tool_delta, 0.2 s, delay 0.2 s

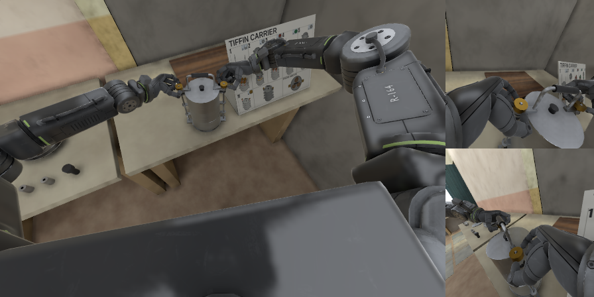R 3 425 468, -54 54 -65, -77 0 64, 18, tips 13 18 91, 14 61 92, 6 37 62, -8 33 56, -17 32 50. L -147 426 458, 82 54 16, 19 0 -98, 18, tips 14 -18 91, 14 -61 91, 5 -36 63, -8 -33 55, -18 -33 50. Base. Camera 617, 0 89 45, 100 0 0

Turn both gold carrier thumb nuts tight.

R504499504498500501491t501505500i501492500m500501499r500500500l500500500 L503500499498500501494t500500500i501508500m500500499r500500499l500500500 B500500500
